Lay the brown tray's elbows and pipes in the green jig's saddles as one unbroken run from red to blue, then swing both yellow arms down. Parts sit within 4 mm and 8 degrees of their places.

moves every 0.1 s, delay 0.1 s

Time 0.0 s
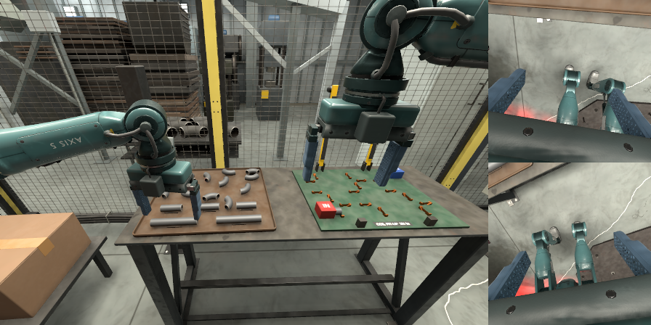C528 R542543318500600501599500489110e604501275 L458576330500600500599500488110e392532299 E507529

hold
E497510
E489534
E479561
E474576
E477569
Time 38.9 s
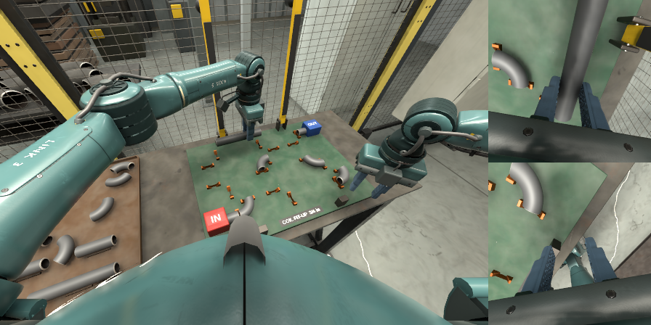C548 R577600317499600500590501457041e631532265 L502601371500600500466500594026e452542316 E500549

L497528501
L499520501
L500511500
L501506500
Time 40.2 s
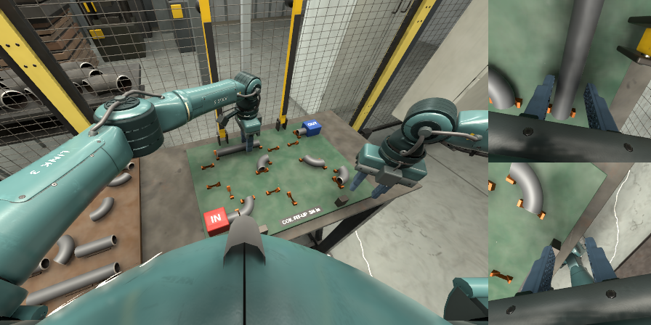C548 R577600317499600500590501457041e631532265 L501613372500600500467500594041e453548316 E500549

L500484499
R497500499500499500500 L499470497
R484498495500493500500 L494471484500501500500
R469496492500485500500 L488482467500502500500
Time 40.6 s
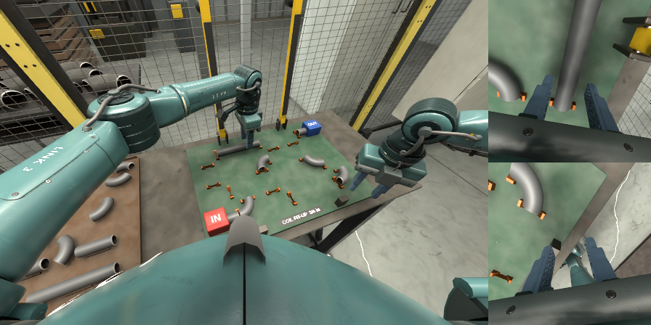C548 R576600317499600500590501457041e631532265 L501607371500600500467500594041e451545316 E500549

R459495489500480499500 L478490459500503500500
R454495487500477500500 L467492459499503500500
R451495486500476500500e477489538 L457494463499503500500
R450495487500476500500e472487540 L451495467499503500500e444493484
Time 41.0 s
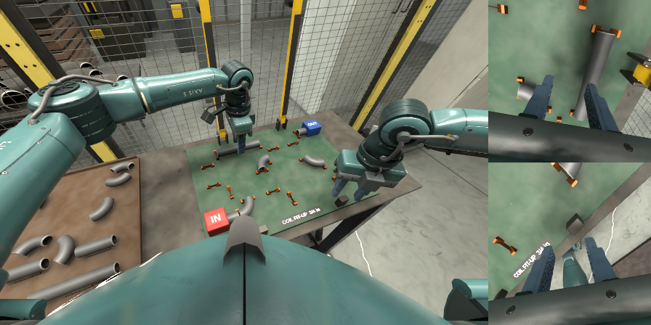C548 R561598313500600500598500482041e626530276 L493601356500600501471499596041e430542316 E500549

R450496487500476500500 L448496471499504500500
R450497487500475501500 L447496474499504500500
R450497487500475501500 L446497475499504501500
R450498487500476500500 L445498475499504501500
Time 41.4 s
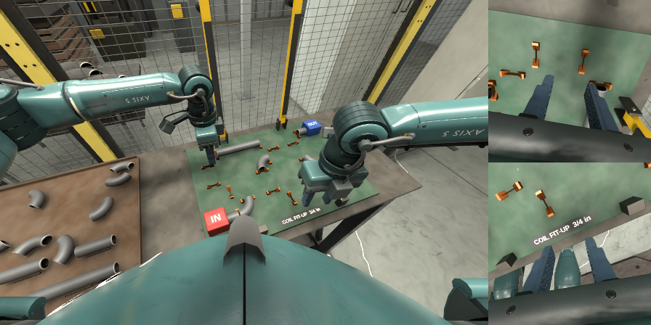C548 R540597307500600500598500518041e612526293 L472599344501600501476499597041e407540308 E500549

R450499487500476500500e450494534 L445499475499504500500
R450500487500476500500 L445500475499503500500
R451500487500476500500 L447501475499503500500
R450502487500475501500 L447502474499504500500
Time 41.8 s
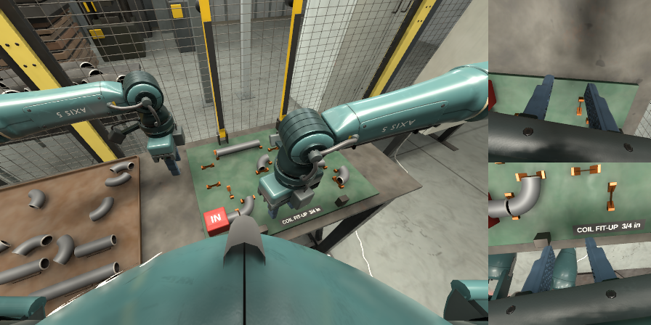C548 R518596301500600500586500551041e592524308 L450598333500600501481499598041e387539293 E500549

R450503487500475501500 L446502473500504500500
R450504487500476501500 L447503473500504501500
R450504487501476500500e445501508 L448503473499504501500
R450505488501476500500 L448504474499504500500
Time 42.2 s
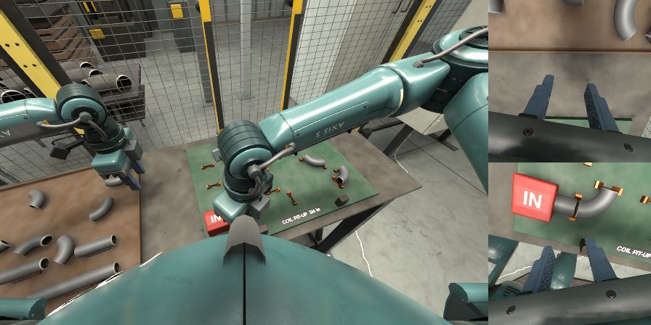C548 R497597295500600500563500578041e568526315 L428599322500600501487499599041e373539272 E500549

R450505487500475501500 L447505473500504500500
R450506487500476501500 L448506473500504500500
R451507488500476501500 L449505473499503500500
R450507487500475500500 L448506473499503500500
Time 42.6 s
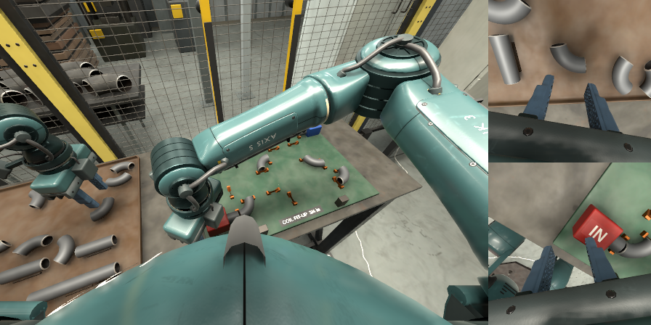C548 R476599290500600500532500595041e546528315 L406601310500600501493499600041e366538248 E500549

R456506489500478501500 L455505476500503501500
R467505492500484501500 L466504481500503501500e502499470
R480503496500491501500 L480502489e501501482
R491501498501496501500 L492501496e500502494
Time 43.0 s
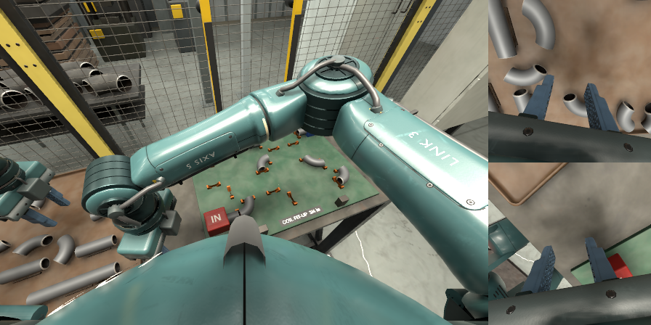C548 R457602285500600500500500600041e526532310 L386602300500600500497500600041e366536229 E500549

L498500499
R501500500500500500500
L500500500500500500500
R500500501
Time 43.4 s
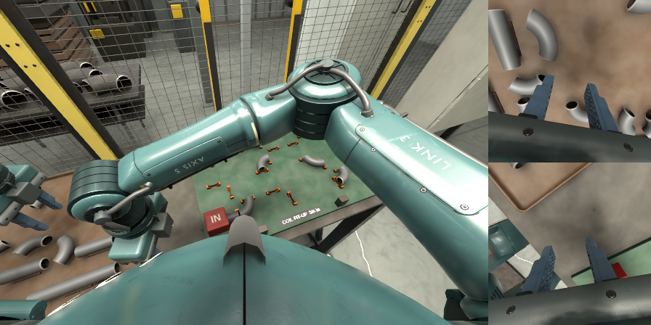C548 R456602284499600501497499600041e526533310 L385603299500600500497500600041e366537228 E500549

hold
B501502505
B503507517
B505514534
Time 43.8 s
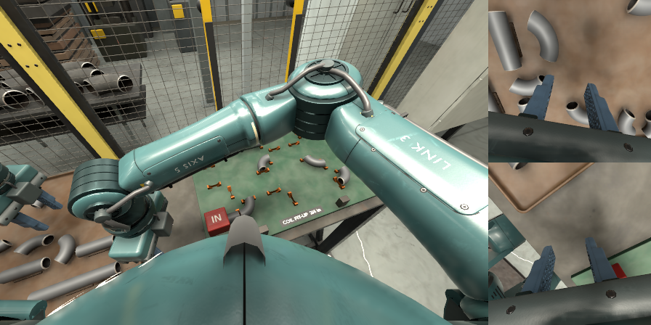C548 R456602284499600500498500600041e526533310 L385603299499600500497500600041e366537229 E500549

B507520550
B509524561
B510527567
B510527567
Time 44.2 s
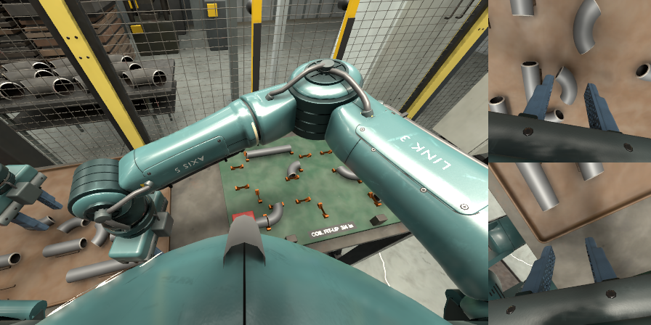C548 R456602284499600500498500600041e529533309 L385603299500600500497500600041e368537231 E500549

B509525563
B508520552
B506514536
B503507519
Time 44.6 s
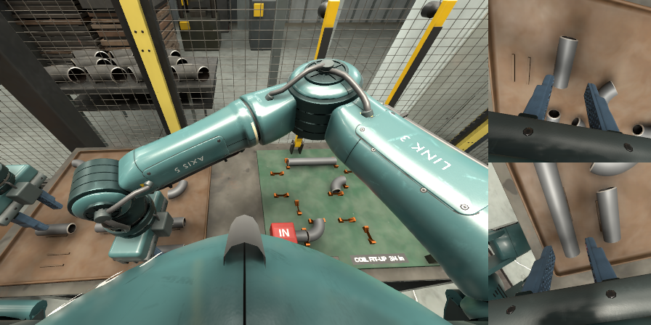C548 R456602284500600500498500600041e528533309 L386603299500600500497500600041e367537230 E500549

hold
hold
hold
hold
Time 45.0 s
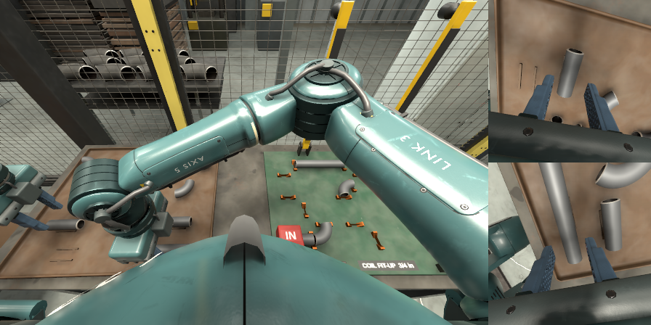C548 R456602284499600500498500600041e526533310 L385603299500600500497500600041e366537228 E500549

hold
hold
R502514499 L501514500500501500500
R503527499 L502528500
R502530499 L502531499
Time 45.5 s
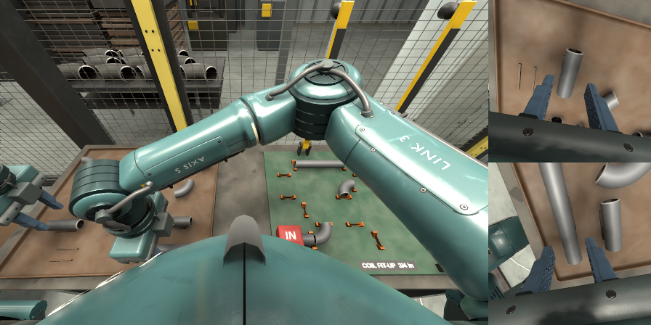C548 R456606284499600500498500600041e526535310 L386607299500600500498500600041e366537230 E500549

R501523500 L501523500
R501513499 L500512500
hold
L500500500
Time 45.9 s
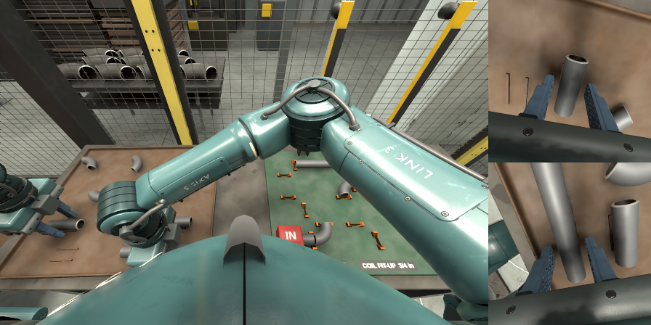C548 R457614284499600500498500600041e525538310 L386615299500600500498500600041e366537232 E500549

R500500500
hold
hold
hold
R501501500 L501500500
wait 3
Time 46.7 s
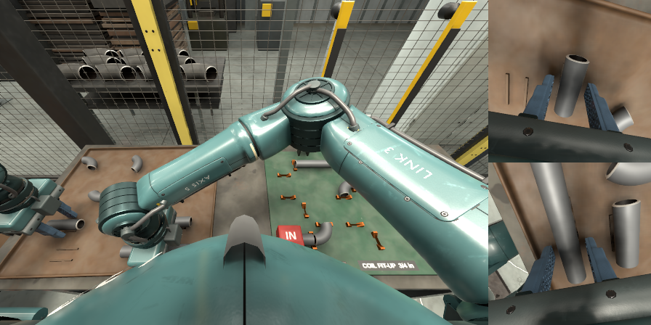C548 R457614284499600500498500600041e525538310 L386615299500600500498500600041e366537232 E500549

R500500500500500500460 L500500501500500500460
hold
L500500500
hold
hold
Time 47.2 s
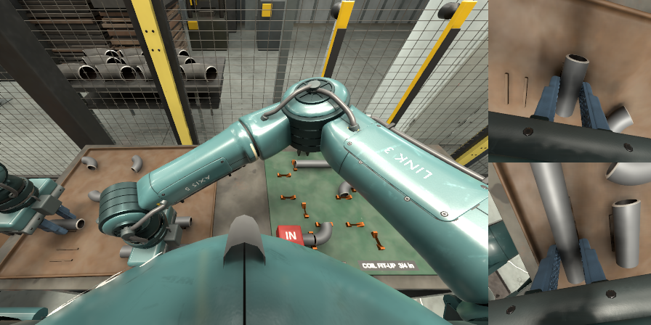C548 R457614284499600500498500600026e525538310 L386615299500600500498500600026e366537232 E500549

hold
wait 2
R500482500 L500483500
R503466501500502500500 L503466501500502500500
R516462508500514501500 L520462504500507500500
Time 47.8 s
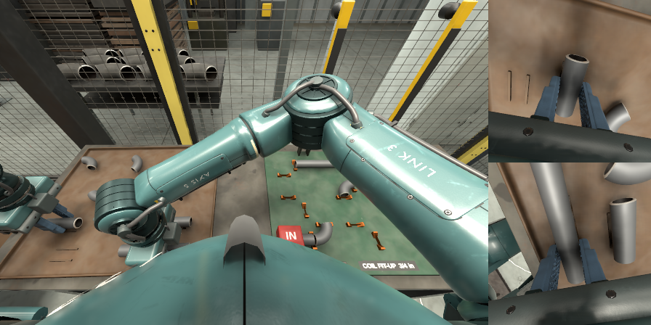C548 R457610284499600500498500600026e526537310 L387610299500600500499500600026e366536231 E500549

R533470516500527501500 L539470508499514500500
R545479522500534500500 L552480511499517500500
R549487522500535500500 L555488512500518500500
R550492521499535500500 L556493511500518500500
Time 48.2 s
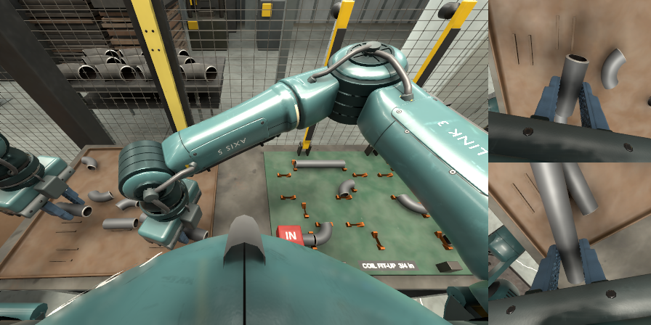C548 R471599291499600501535499594026e539529314 L403599303499600500518500598026e365537237 E500549

R550494521499535500500 L556494511500518500500
R551495520500535500500 L556495511500517500500e510502556
R551495517500535499500 L556496512500517500500e514499558
R552496515500535499500 L556496512500517500500
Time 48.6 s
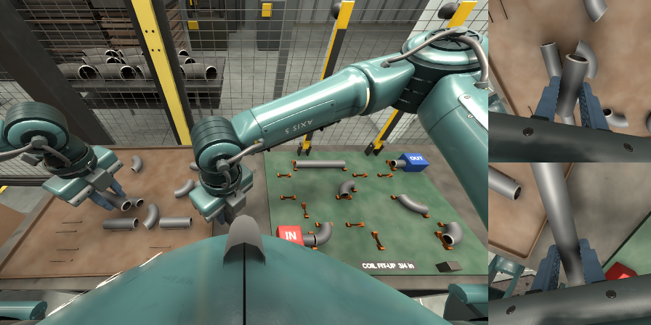C548 R493597300499600501576500565026e562526316 L426597308499600500542501591026e368539258 E500549

R553497514500535500500 L556497511500518499500
R554497511500535500500 L557497511500518499500
R553497508500535500500 L556498512500517499500
R554498505500535500500e554497471 L557499512500517500500e541499552
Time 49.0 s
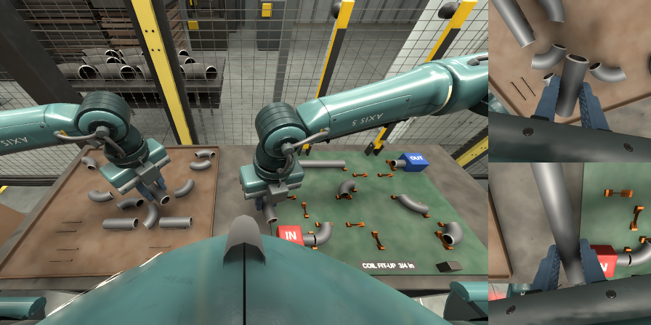C548 R515595305500600500598500519026e586524310 L450596313499600500564501577026e379539283 E500549

R554499502500534500500e553498466 L556500512500518500500
R554500499500534499500e551501462 L556500511501518500500
R553501496500534499500e547506458 L556501511500517499500
R553502493500534500500e545507451 L556502511500517499500
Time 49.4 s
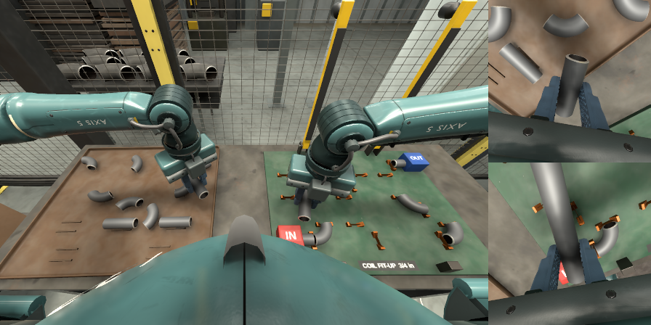C548 R538595306500600500595501468026e609524296 L473596318499600500581501558026e398539303 E500549

R553503491500535500500 L556502511500517499500
R552503489500535500500 L556503511501518499500
R552503486500535499500 L556504512500518499500
R551504484500534499500 L556504512500517500500
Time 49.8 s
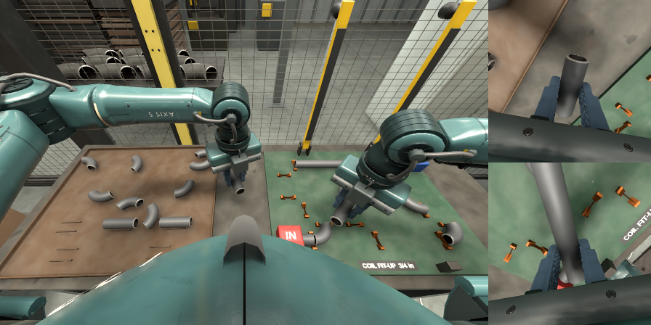C548 R560597302499600500567501426026e627529274 L497598323499600500594501535026e420540314 E500549

R551505483500534499500 L556505512501517500500
R550505482500534500500 L555505511501518499500
R549505482500534500500 L553505511500517499500
R540504485500527499500 L543504510500514499500
